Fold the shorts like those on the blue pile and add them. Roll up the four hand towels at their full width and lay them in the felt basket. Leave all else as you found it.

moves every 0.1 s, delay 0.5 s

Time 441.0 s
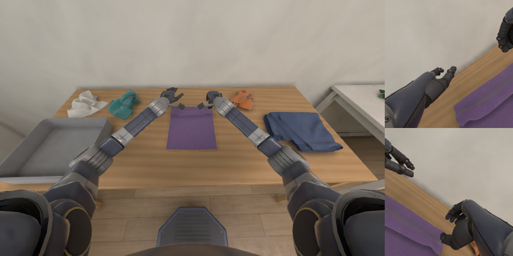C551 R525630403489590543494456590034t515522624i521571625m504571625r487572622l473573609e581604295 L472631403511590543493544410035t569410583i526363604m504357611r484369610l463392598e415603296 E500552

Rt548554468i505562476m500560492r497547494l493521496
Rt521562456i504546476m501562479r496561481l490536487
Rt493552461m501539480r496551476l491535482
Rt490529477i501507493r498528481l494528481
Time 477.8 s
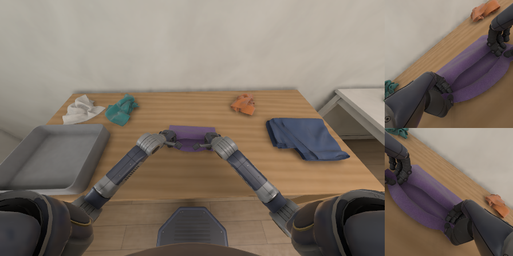C551 R519652340491599505495494600006t517545618i520564623m504568623r487569621l472572609e578627257 L472652344510599505482506402006t518454617i521437623m504431624r487430622l472428609e410622260 E500552

R500501499502500500500t499498501m500501500r500496500l500496500 L500501500501500499500t500497499i500503499m500503499
Rt500508499i500494499m500499500 L499501499501500500500t500493498i500505499m500504499r500502500l500502500
R500501500502500500500t502520493i499488496m500495498l500496500 L499501499502500500500t501484494i500509497m500506498
Rt503528488i499484494m500492497r500498500 L500500500502500500500t502481492i500511497m501507498
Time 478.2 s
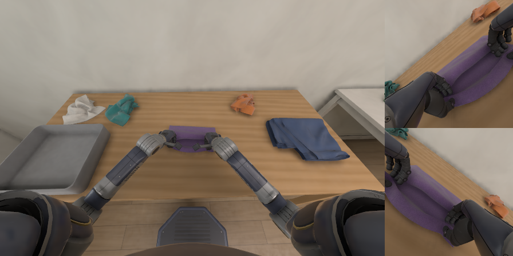C551 R519652340491599507495492600013t516537622i521564624m504566624r487566621l472568609e578627257 L472652344510599506482508402013t516463622i521437624m504433625r487436622l472435609e410622259 E500552

R501501500503501500500t503525487i499485494m501491497r500498500l500498500 L500500500502500500500t503477489i499513495m501508497r500501500l500501500
R501501499503501500500r500498500l500498500 L500500500503499499500t503477488i499514495m501507498r500502500l500502500
R501500499504500500500t503522488i500484494m500493498r500498500 L500500499504499499500i499515494m500507498r500502500
R501501500504500500500t503523488m500493498r500498500l500498500 L500500499504500499500t503476487i500517494r500503500l500502500
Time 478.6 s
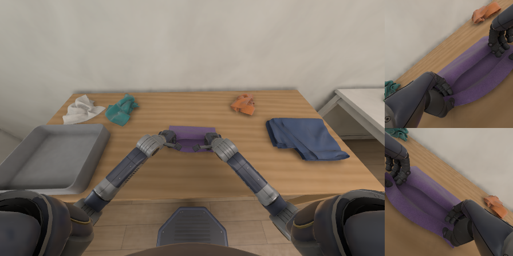C551 R519652341491599509495490599012t516537622i521562625m504566625r488563621l472565609e578627256 L472652344510599508483510402008t516460621i521440624m504435624r487439622l472437609e411623258 E500552

Ri499483494m500493498 Lm500507498l500502500
R500501499m500493498r500498500l500498500 L500500500501500500500r500502500
Rr500498500l500498500 Lt502477488m500507498r500502500l501502500
Rt503524487i500482493m501492497 Lt502475487i498518493m500507498r500502500l501502500
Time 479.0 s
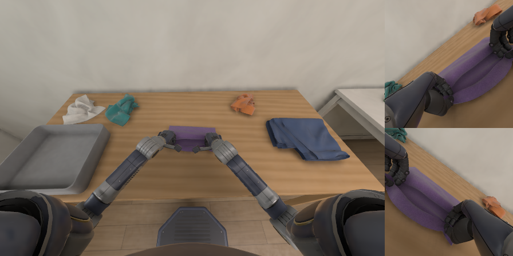C551 R520652341491599514495486599001t516545620i520560624m505562623r488560621l472562609e578628253 L472652344511599512483514402001t516456621i520440624m505440623r487440622l472438609e411623256 E500552

Ri500481493m501492497r500498500 Lt502474486m500508497
Rl500499500 Li498519493r500502500
Rm500491497 Lt503474486l500501500
Rt503525486i499480492r500499500l500499500 Lt503473485i497520492m501508497l500501500
Rr500499500 Li497520492r500502500l500502500
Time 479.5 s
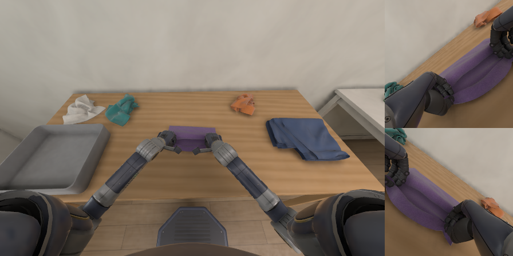C551 R519652341491598517495483598000t516545620i520560624m504560624r488558621l472559609e578628251 L472652345512598516483517403000t517456621i522440625m504442624r487443622l473442610e411624253 E500552

Rt503526486m501491496l501499500 Lm501508497
Rr500499500 Lt504473485i500521492
Rl500499500 Lt503472485m500509497
R501501500503501500500t503523488i500481493m501492497 L500501500502500500500t502475487i498519492m500508497
R501501501508501501500t501510495i501488496m500495498r500501500l500502500 L500500501507499499500t501488495i499512496m500504499r500498499l500497500
R501500502507501501500t499491502i501499499m500502500r500507500l500508500 L500500501507499499500t499507501i500500499m500496500r500492499l499491500
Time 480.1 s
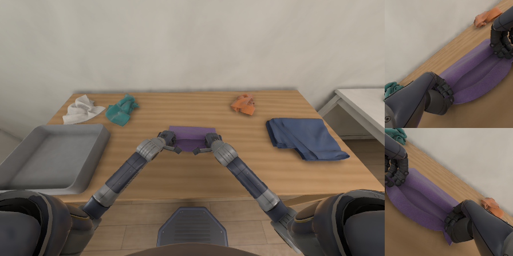C551 R519652341491598517495483598000t516545621i520560625m504560624r488556621l472558609e578628251 L472652345512598516483517403000t516456621i520440625m504442624r487445622l473443609e411624253 E500552

R501500503501500500500t498485503i501503500m500504500r500508500 L500500502501500500500t499513503i500496500m500494501
R500501503496499499500t498481503i500507500m500508501r500509500l500508500 L500500503497500500500t498517503i500493500m500491501r500491500l500493500
R500501500494500500500t498481503i500508501r500507500l500506500 L501500501495500501500t498518502i500492500m500492500r500493501l501493500
R500500498494500500500t499480502i500507501m500506501r500507500l500507500 L500501498494501501500t498518501i500494500m500494500r500493500l501493500
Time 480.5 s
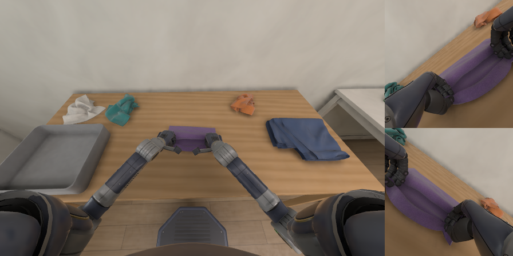C551 R519652341491598518496481598000t516545621i520560625m504560625r487555621l472557609e578628251 L472652345512598517483519403000t517456622i521441625m504443625r487446622l473444609e411624253 E500552

R499501497495499500500t499480501i500505500m500504500r500505500l500506500 L500501497495501501500t499519501i500495500m500495500r500494500l500493500
R499502497496499499500t499479500i500506500m500506500r500507500l500507500 L500501498496500501500t499519500i500495500m500495500r500493500l500493500
R500502498497500499500t500482500 L501502498497500501500t500517500i500495500m500495500r500494500
R500502498497500500500t500482500i500506500m500507500r500507500l500507500 L500502498497500501500t500517500i500493500m500493500r500493500l500493500
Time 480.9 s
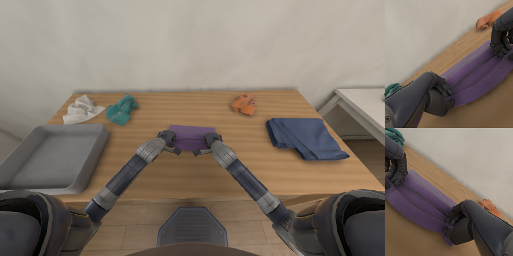C551 R520651343490597522496478597011t516537623i521562625m504563625r487563621l472565609e578628250 L472652346513597520484522404012t516464623i521437625m504437625r487438621l472436609e412625251 E500552

R500503498497500500500 L500502497497500500500
R500503498498500500500t500486499i500507500m500507500r500507500l500506500 L500502497498501500500t500514499i500493500m500493500r500493500l500493500
R500503498498500500500i500505500m500506500l500504500 L501503497498501501500t500510499
R500502498497499499500t499490500i500505500m500505500r500504500l500504500 L500503498496500501500t500508500i500496500m500496500r500495500l500496500
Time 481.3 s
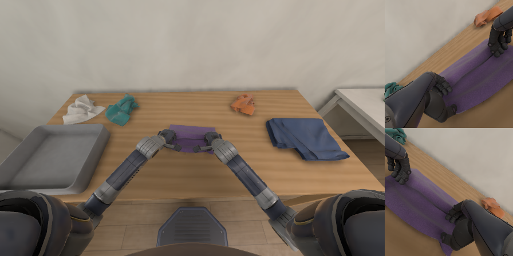C551 R520651342491599514495485599034t515521624i521570625m504570625r487570621l472573609e577628253 L472651346511598513483515403034t515479624i521430625m504430625r487430621l473428610e412624256 E500552

R500502500494499499500i500498500m500499500r500499500l501500500 L500502500494500501500i500501500m500501500r501500500l500501500
R500501501492499499500t500509501i500493499m500495499r500492500l500493500 L500501501492501501500t501491502i500506500m500504500r500507500l500508500
R500500501491499500500t501522500i500488499m500492499 L501500501491501501500t501479500i500511499m500507499r500508500
R500499501493500500500t502536496i499484497m500490498l500494500 L501499501493501501500t502466496i500516497m500509498
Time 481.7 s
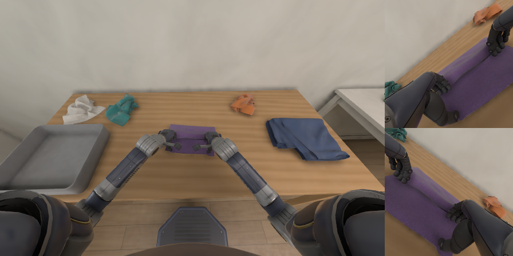C551 R520651341490599510495489599052t515510623i521576625m504577625r487578621l472580609e577628255 L472651345511599509483511402054t515491624i521423625m504423625r487423621l472420610e411623258 E500552

R500499502496500500500t502536492i499482496m500489498r500495500l500495500 L501499501496500501500t502464492i500518496m500512498r500505500l500504500
R500499502498500500500t502524493i499484496m500488498r500491500l500491500 L501500501i500516497m501513498r500509500l500508500
R500499502499500500500t499484504i501513503m500506502r500505500l500504500 L500500502499500500500t500494498i500508499m500510499r500511500l500511500
R500501501501500500500t498474507i501518504r500508500 L500501501501500500500t499506502i500503501m500507500r500512500l500511499
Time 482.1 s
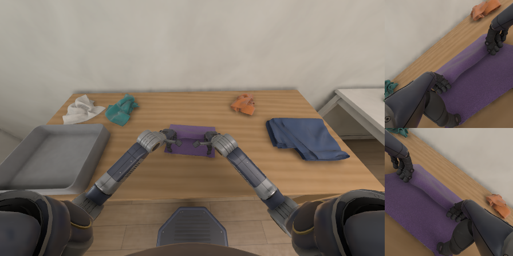C551 R520651341492600501494498600061t515503624i521578625m504579625r487578621l473581609e578626261 L472652345509600500482502402060t515496624i521422625m504421625r488421621l472420610e410621263 E500552

R500501500502500500500t498477505m500510502 L500501500502500500500t499510504i500501502m500503502r500509500l500509499
R500501499502500500500m500506501r500505500 Lt499510504i500499502r500507500
Ri500504500r500502500 Li500499501m500501501r500505500l500504500
Rm500504501r500499500 Lt499503501i500501500m500503500r500505500l500504500
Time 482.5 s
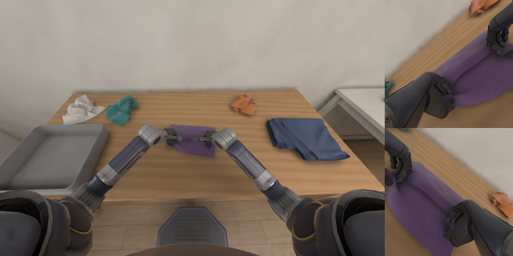C551 R520651342492599493494506600005t517542618i520558621m504567623r487570622l472572609e579624266 L473651345508599493482494402007t517459619i521441622m504433623r487429622l472428610e410619269 E500552

R500500500m500504501 L500500500r500504500l500504500
hold
Lt500499500i500501500m500502500r500502500l501502500
Rm500503501
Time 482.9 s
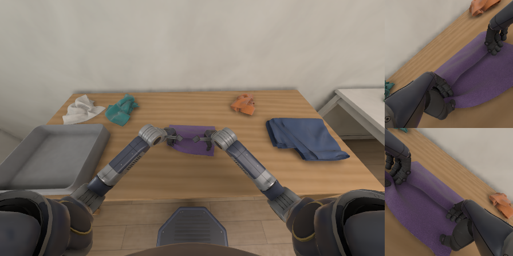C551 R520651342492600495494504600041t515518624i521574625m504574625r487578622l472578609e579625266 L473652346508600494481496402012t516467622i521442624m504440624r487441622l472440609e410619269 E500552

hold
L500499498502500500500
L500498495507499499500t499500500i500496501m500497501r500495500l499495501
L500498495509499498500t499505501i500489501m500490501r500489500l499487501
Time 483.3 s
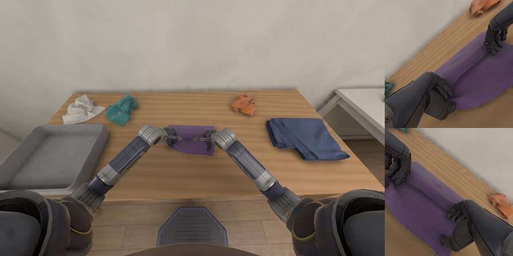C551 R519651342492600495494504600043t515518624i521576625m504576625r487577622l472578609e579625266 L473652346508600494481496402013t515470624i521444624m504442624r487446622l472445609e410619269 E500552

Ri500500501m500503502 L500498496506500499500t499507501i500487501m500487501r500484500l500487500
Lt500505500m500490500r500489500l500490500
Ri500499500 L500500499t500506500i500492500m500492500r500490500l501491500
Rm500502501 L500500499r500494500l500492500
Ri500499499 L500500498499500500500t500506500i500494500m500494500r500492500l500491500
